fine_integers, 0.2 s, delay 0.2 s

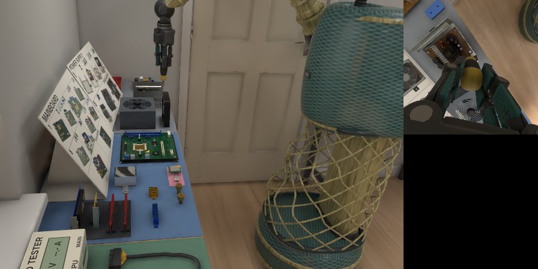R 801 -207 218, -1 0 -100, -67 74 0, 28. Base. Camera 808 1332 638, -12 -88 -45, -99 10 7
80063,-20728,21826,11250,-29266,2,2840,0,0,0

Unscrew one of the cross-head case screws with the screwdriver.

80118,-20556,21902,6673,-30686,99,0,8,2,4
